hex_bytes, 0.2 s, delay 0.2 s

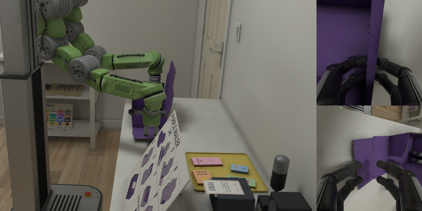R 0 630 1432, -2 80 60, -4 -60 80, 29, tips 18 -23 146, 18 22 147, -18 23 146, -18 -22 146. L 13 675 1793, 3 100 -1, -11 1 99, 6, tips 18 11 144, 18 -11 142, -18 -12 143, -18 10 144. Base. Camera 689, 2 34 94, 100 -5 0

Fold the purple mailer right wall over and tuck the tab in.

8017F280E816803810C43800800800800800800800800800800800800800800800800800800F68800800800800800800800800800800800800800800800
